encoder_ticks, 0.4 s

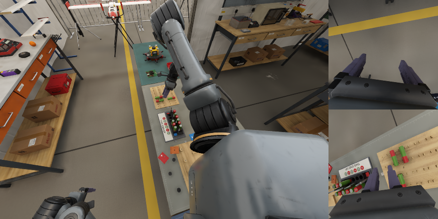R joints 136 48 107 102 59 24 -63, 207 -624 108, 33 28 -90, 18 -96 -24, 27. L joints 28 -8 -29 79 22 -108 8, 534 30 20, 0 0 -100, 0 100 0, 94. Torso joints 443. Base. Head -85 55. Camera 166 -72 716, 5 -57 -82, -100 -8 0
3596,2589,3267,3211,2723,2320,1333,27,2362,1955,1719,2944,2296,820,2144,94,443,0,0,2048,1077,2677

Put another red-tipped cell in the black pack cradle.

3639,2758,3261,3068,2808,2277,1225,27,2362,1955,1719,2944,2296,820,2145,94,443,0,0,2048,1078,2676
